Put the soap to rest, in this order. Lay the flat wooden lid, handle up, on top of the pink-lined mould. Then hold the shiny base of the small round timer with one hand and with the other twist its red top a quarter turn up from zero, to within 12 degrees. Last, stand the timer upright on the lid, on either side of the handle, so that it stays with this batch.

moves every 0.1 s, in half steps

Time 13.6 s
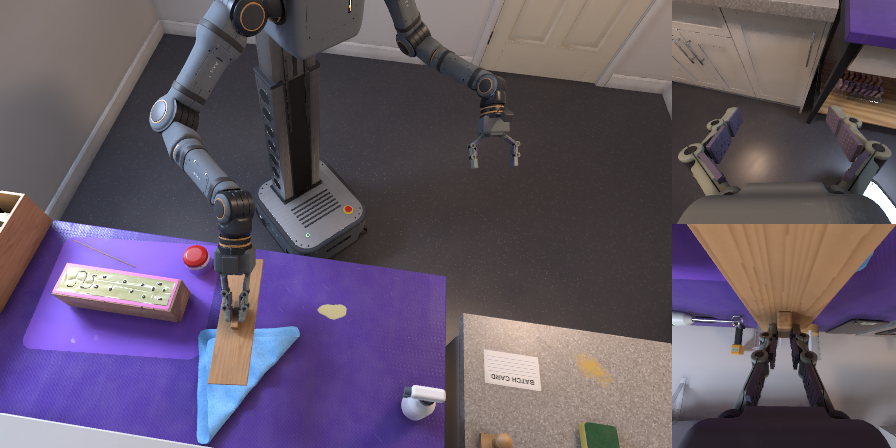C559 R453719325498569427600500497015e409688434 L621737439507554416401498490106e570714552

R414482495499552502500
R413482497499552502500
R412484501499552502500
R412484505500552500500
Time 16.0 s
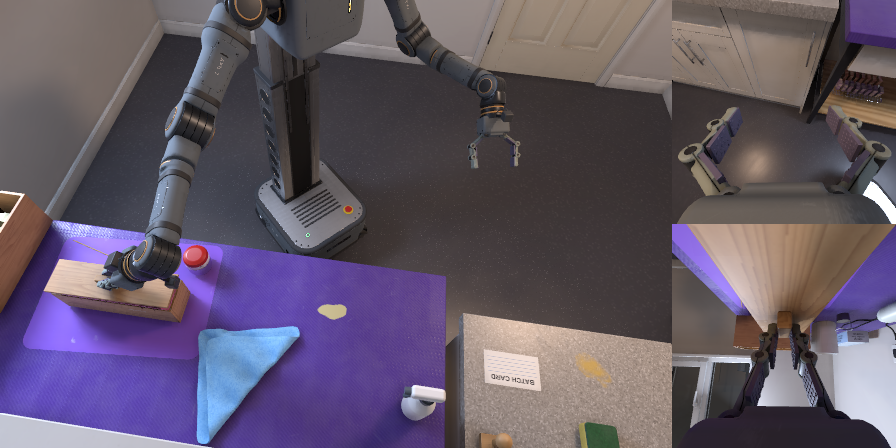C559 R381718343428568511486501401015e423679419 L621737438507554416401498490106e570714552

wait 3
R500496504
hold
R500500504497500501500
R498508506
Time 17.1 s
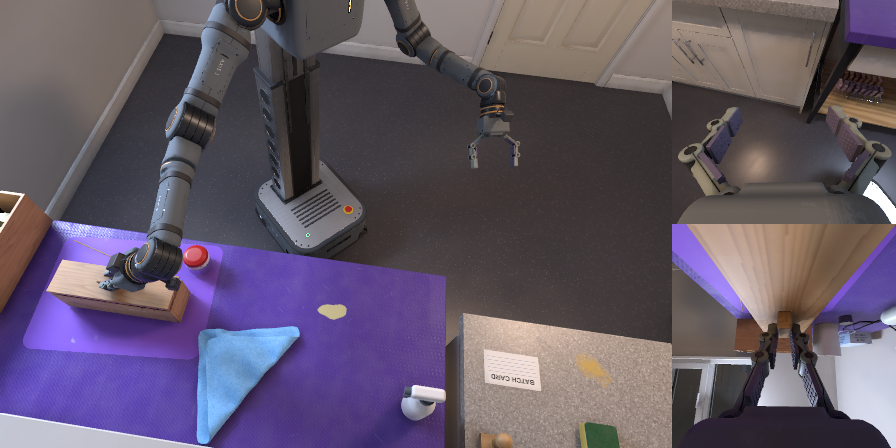C559 R381721344427568510486500401015e423680420 L621736439507554416401498490106e570714552

R500512504
hold
R500502504500500500527
hold
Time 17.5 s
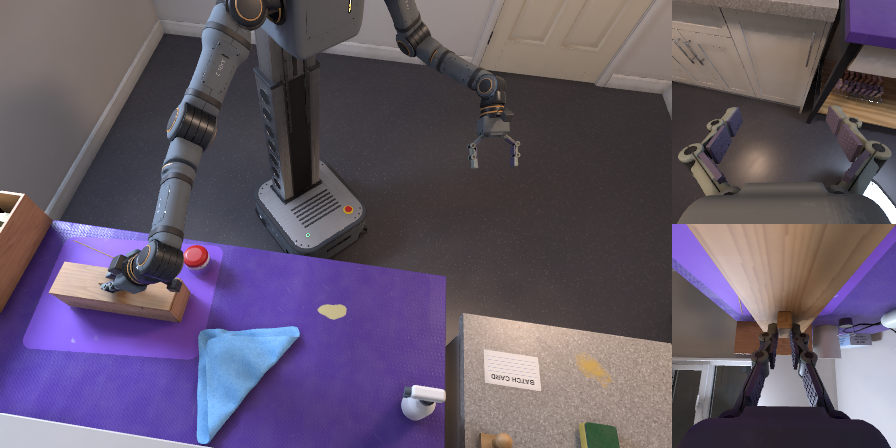C559 R381724344428568510486500401015e424681420 L621737439507554416401498490106e570714552

hold
hold
hold
hold
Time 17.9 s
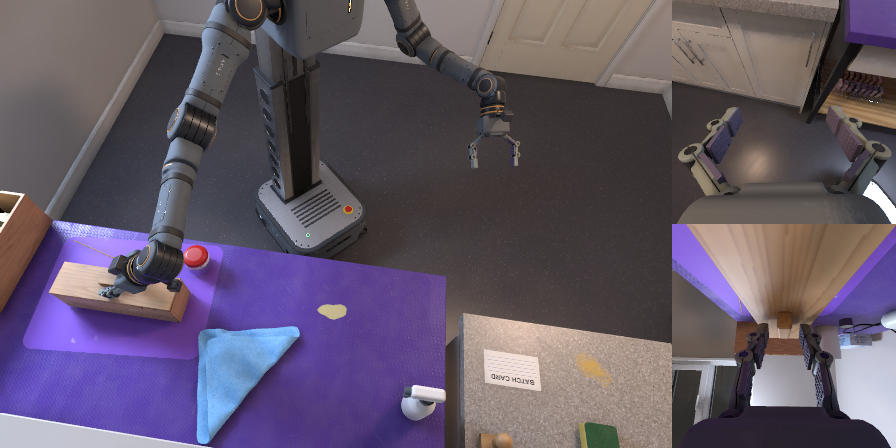C559 R381724344428568510486500401042e424681419 L621736439507554416401498490106e570714552

hold
hold
hold
hold
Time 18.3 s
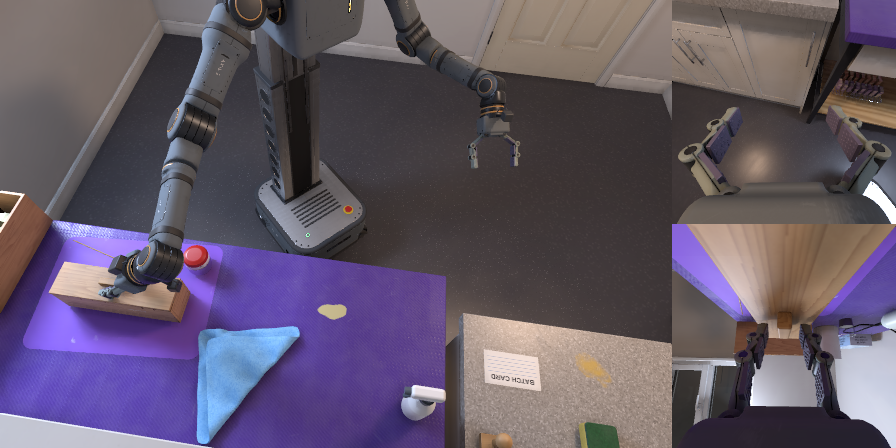C559 R381724344428568510486500401042e424681419 L621736439507554416401498490106e570714552

R502496505
hold
hold
hold
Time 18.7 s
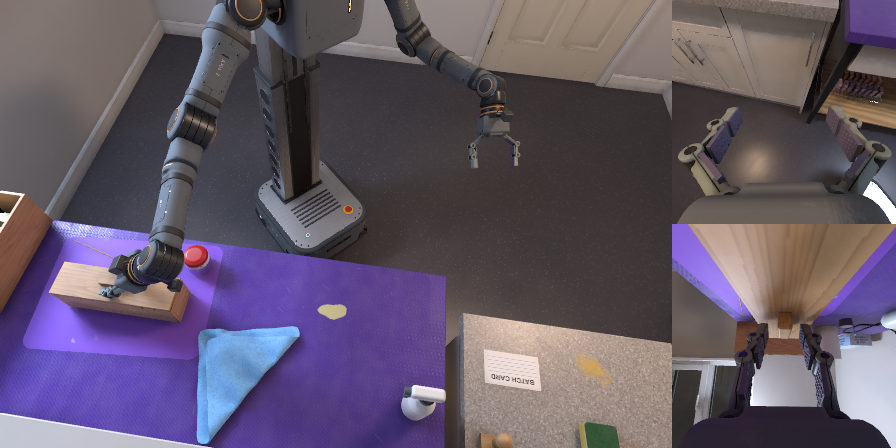C559 R381724344428568510486500401042e424681420 L621736439507554416401498490106e570714552

R509472504
R518450503498500499540
R527444502495492496540
R533456502495484492540
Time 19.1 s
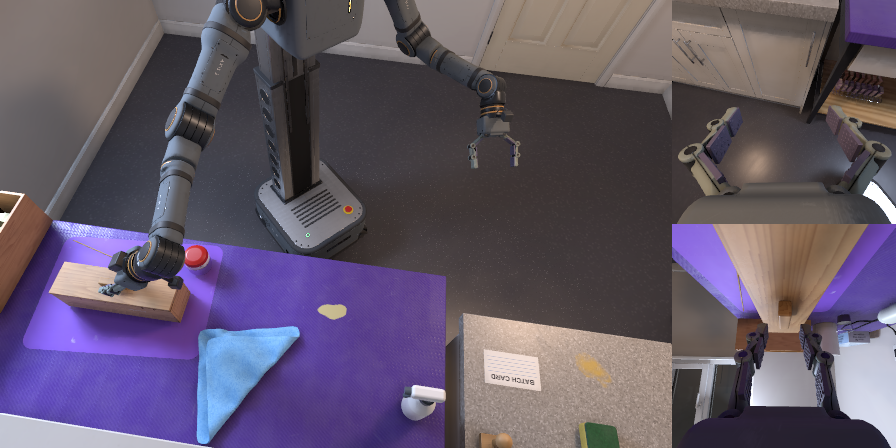C559 R383720343428569510486499401043e422680420 L621736438507554416401498490106e570714552

R545480511492472486538
R561502521494464483500
R584516543496458481500
R605520561501458481500
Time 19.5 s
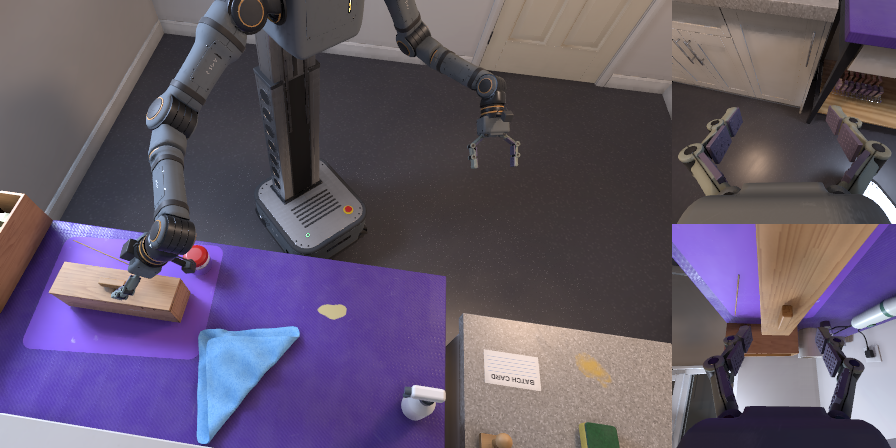C559 R392717345433574493505495400084e409680428 L621736439507554416401498490106e570714552

R618518579505460481500
R622514589509466482500
R619512597512470485500
R613512596514474486500
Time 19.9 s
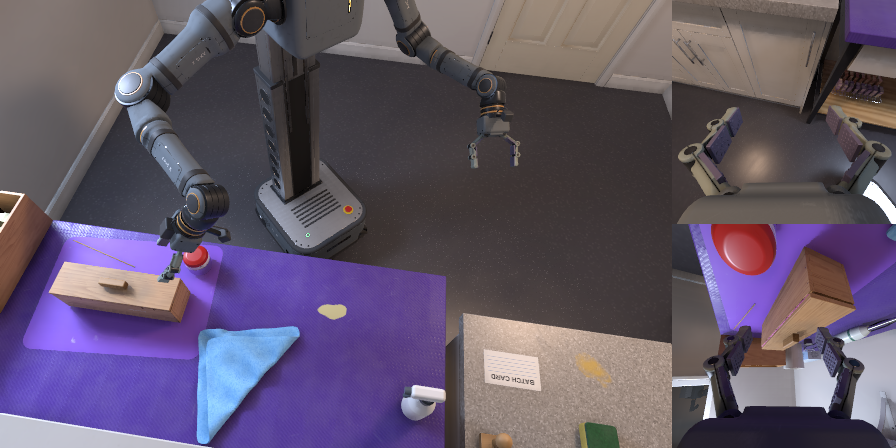C559 R411720357442579481525496403084e396669434 L621736439507554416401498490106e570714552

R594510589513480488500
R573508573511486489500
R545504549507492492500
hold
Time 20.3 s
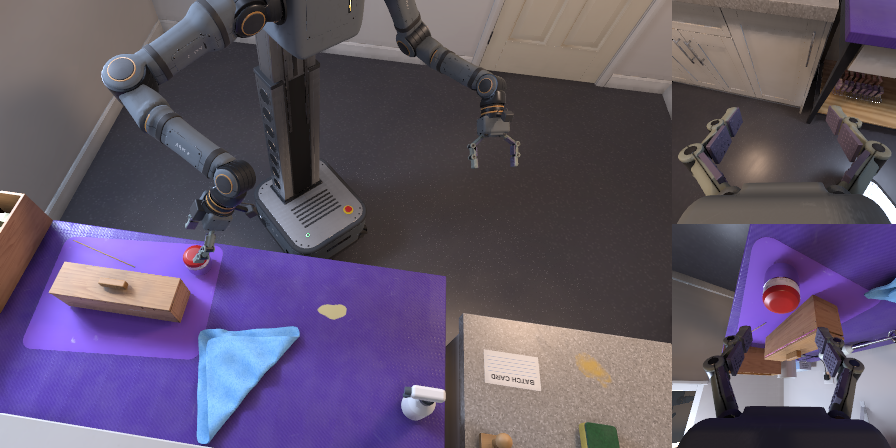C559 R425721369448583480535499406084e394660433 L621736439507554416401498490106e570714552

hold
R500498506
hold
hold
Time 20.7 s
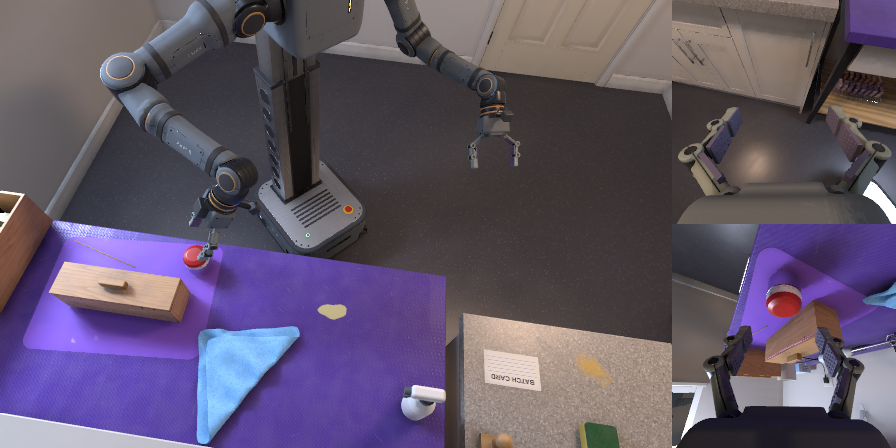C559 R426722370449584481535500406084e394659433 L621736439507554416401498490106e569714552

hold
R493514502
R485532499
R480552497
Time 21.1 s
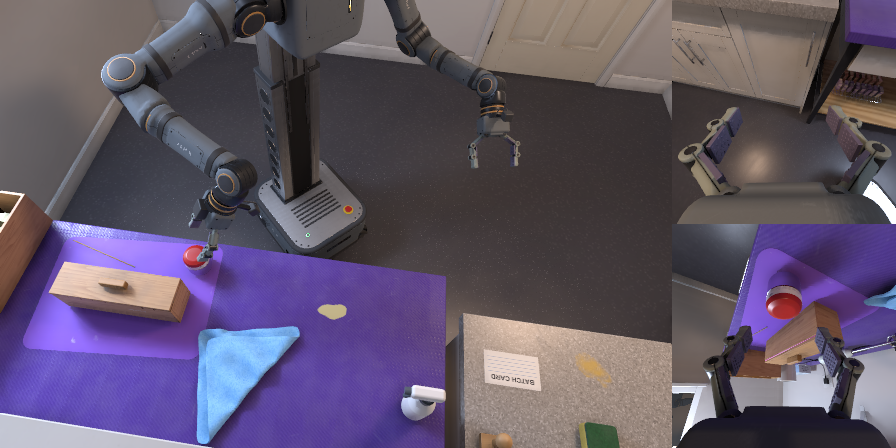C559 R425724370449584481535500406084e394661434 L621737439507554416401498490106e570714552

R476562495500498500500
R477562498
R479554499
R483540500
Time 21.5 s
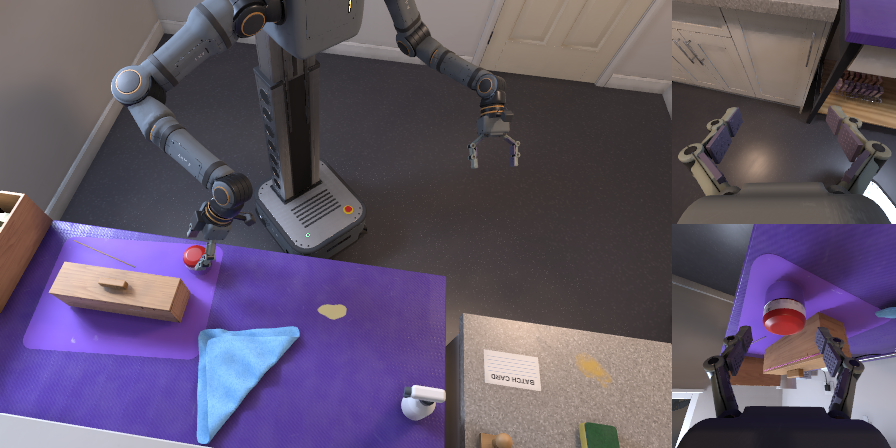C559 R422734368449584481536500407084e395671437 L621736439507554416401498490106e570714552

R489528500500500500460
R494516500500500500460
R496508500500500500460
hold
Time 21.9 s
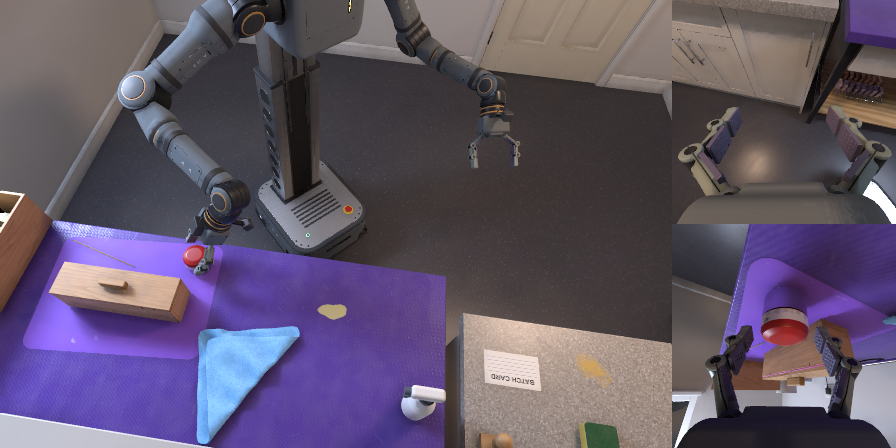C559 R420738368449584481536500407077e396675438 L621736439507554416401498490106e570714552

R499500504500500500460
R499498504500500500460
R499498504500500500490
R499498504500500500490
R499498504500500500490
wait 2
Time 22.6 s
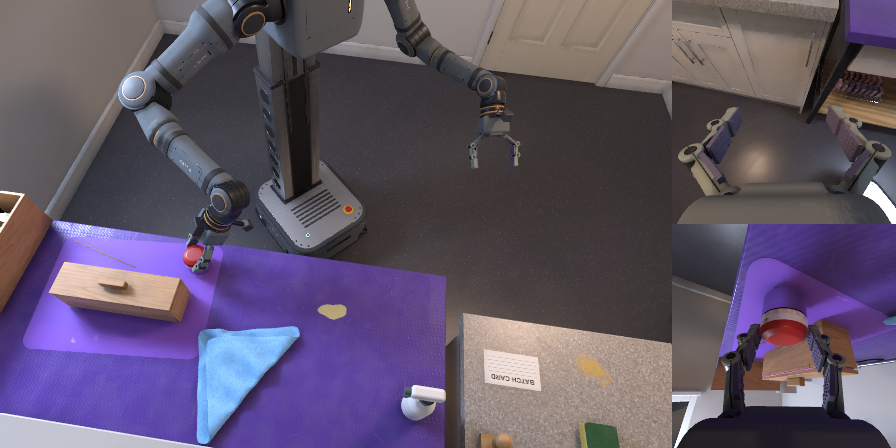C559 R420738368449584481536500407061e396676439 L621737439507554416401498490106e569714552

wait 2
R504474506
R512450507500498500500
R529432502500484500500
R546428496502470501500
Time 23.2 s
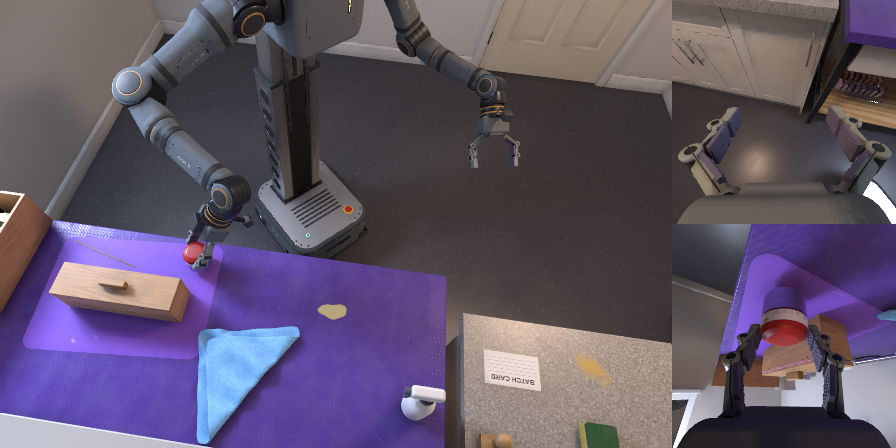C559 R421734368450584481537500407061e394669436 L621736438507554416401498490106e569714552

R560430489502458501500
R568434485502454501500
R571438482500450500500
R574440481498450499500
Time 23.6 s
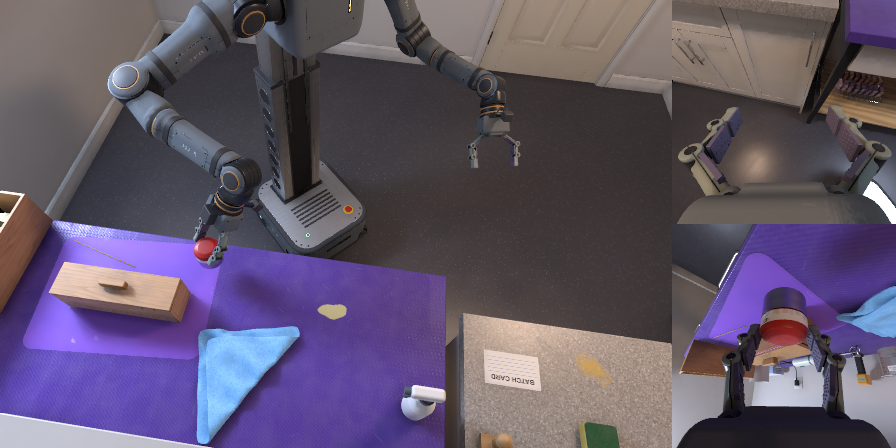C559 R432723365456584470559502419061e395667434 L621737439507554416401498490106e570714552

R575442482497450497500
R578444480497450497500
R580446481498450495500
R582448482496448494500
